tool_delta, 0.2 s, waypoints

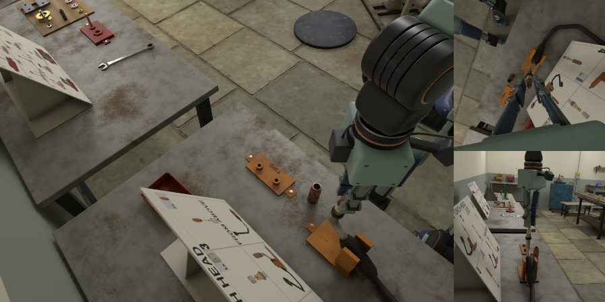R 162 487 235, 2 100 0, -9 0 -100, 21. Camera 699, -7 82 57, 100 8 0

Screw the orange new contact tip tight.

R500499500500500445500
